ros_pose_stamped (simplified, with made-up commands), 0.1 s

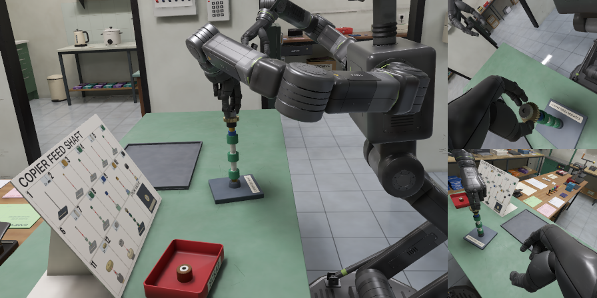R 377 -194 337, -17 39 -91, 92 40 0, 26, tips 15 18 124, 15 75 125, 6 44 74, -10 40 66, -21 39 59. L 452 129 244, 0 0 -100, 29 96 0, 35, tips 15 -22 124, 23 -72 126, 7 -72 126, -10 -41 63, -22 -40 57. Base. Camera 364 1199 540, 10 -93 -35, -99 -8 -6
right_pose: {position: {x: 0.3772, y: -0.1943, z: 0.3365}, orientation: {x: -0.537, y: -0.816, z: -0.118, w: 0.181}}
right_gripper: {position: 0.0259}
right_thumb: {thumb_x: 0.0155, thumb_y: 0.0183, thumb_z: 0.1242}
right_index: {index_x: 0.0152, index_y: 0.0749, index_z: 0.1252}
right_middle: {middle_x: 0.0063, middle_y: 0.0435, middle_z: 0.0740}
right_ring: {ring_x: -0.0096, ring_y: 0.0404, ring_z: 0.0656}
right_little: {little_x: -0.0213, little_y: 0.0394, little_z: 0.0595}
left_pose: {position: {x: 0.4520, y: 0.1292, z: 0.2442}, orientation: {x: 0.146, y: 0.989, z: 0.000, w: 0.001}}
left_gripper: {position: 0.0351}
left_thumb: {thumb_x: 0.0153, thumb_y: -0.0220, thumb_z: 0.1244}
left_index: {index_x: 0.0235, index_y: -0.0723, index_z: 0.1258}
left_middle: {middle_x: 0.0066, middle_y: -0.0719, middle_z: 0.1259}
left_ring: {ring_x: -0.0102, ring_y: -0.0409, ring_z: 0.0631}
left_little: {little_x: -0.0219, little_y: -0.0397, little_z: 0.0569}
base: {forward: 0.0000, left: 0.0000, turn_left: 0.000}

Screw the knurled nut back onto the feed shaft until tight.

right_pose: {position: {x: 0.3771, y: -0.1942, z: 0.3366}, orientation: {x: -0.536, y: -0.816, z: -0.118, w: 0.181}}
right_gripper: {position: 0.0263}
right_thumb: {thumb_x: 0.0156, thumb_y: 0.0184, thumb_z: 0.1243}
right_index: {index_x: 0.0152, index_y: 0.0746, index_z: 0.1252}
right_middle: {middle_x: 0.0063, middle_y: 0.0436, middle_z: 0.0741}
right_ring: {ring_x: -0.0097, ring_y: 0.0402, ring_z: 0.0654}
right_little: {little_x: -0.0213, little_y: 0.0396, little_z: 0.0595}
left_pose: {position: {x: 0.4522, y: 0.1294, z: 0.2445}, orientation: {x: -0.003, y: 1.000, z: 0.000, w: 0.000}}
left_gripper: {position: 0.0353}
left_thumb: {thumb_x: 0.0151, thumb_y: -0.0219, thumb_z: 0.1244}
left_index: {index_x: 0.0235, index_y: -0.0724, index_z: 0.1258}
left_middle: {middle_x: 0.0065, middle_y: -0.0720, middle_z: 0.1258}
left_ring: {ring_x: -0.0102, ring_y: -0.0410, ring_z: 0.0651}
left_little: {little_x: -0.0209, little_y: -0.0398, little_z: 0.0585}
base: {forward: 0.0000, left: 0.0001, turn_left: 0.000}
